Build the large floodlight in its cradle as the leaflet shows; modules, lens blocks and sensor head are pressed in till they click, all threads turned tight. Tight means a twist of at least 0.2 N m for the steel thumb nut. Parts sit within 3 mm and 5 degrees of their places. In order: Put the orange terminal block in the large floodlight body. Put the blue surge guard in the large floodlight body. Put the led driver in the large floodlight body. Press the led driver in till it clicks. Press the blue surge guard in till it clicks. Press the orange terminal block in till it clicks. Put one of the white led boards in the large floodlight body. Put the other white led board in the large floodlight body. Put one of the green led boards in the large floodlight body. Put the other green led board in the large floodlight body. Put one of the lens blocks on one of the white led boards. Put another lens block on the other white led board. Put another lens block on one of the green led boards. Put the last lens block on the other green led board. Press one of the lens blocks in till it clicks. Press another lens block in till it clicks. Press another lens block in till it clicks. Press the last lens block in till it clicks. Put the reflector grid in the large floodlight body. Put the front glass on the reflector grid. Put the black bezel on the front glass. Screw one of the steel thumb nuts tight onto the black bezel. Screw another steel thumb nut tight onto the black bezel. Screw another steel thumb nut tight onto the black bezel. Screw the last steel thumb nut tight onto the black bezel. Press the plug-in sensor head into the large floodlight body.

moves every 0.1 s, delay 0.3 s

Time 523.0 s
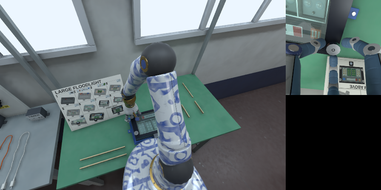C550 R481681351500600499400500492035t500475647i522513647m478513647e510548320

R500500499500442500500
R501501499499443500500
R501501499499443500500
R500500500500443500500
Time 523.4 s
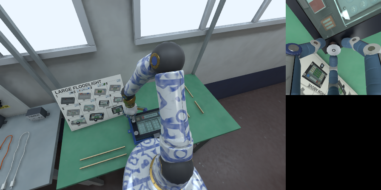C550 R481680351500600500443500418035t500475647i522513647m478513647e517550324

R500500500500443500500
R500501500500443500500
R501501500500443500500
R500501499499446500500
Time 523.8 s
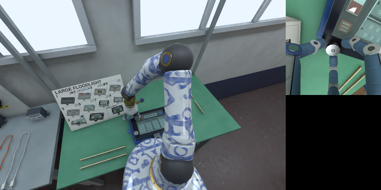C550 R481680351500600500526500404034t500475647i522513647m478513647e525553329

R501501499499466500500
R502500500500488500500m503503500
Rm505505500
hold
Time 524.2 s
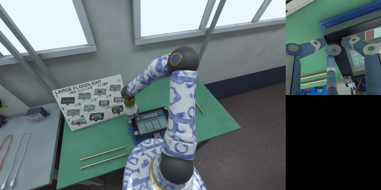C550 R480681351500600499587500452035t500475646i522513647m474507647e532558333

Rt500503500i497498500m509506500
R504500500500502500500t500505500i496497500m510504500
R504500501500503500500i499500500
R504500501500506499500t500505500m511503499
R503500501500512499500t500505500m512503499
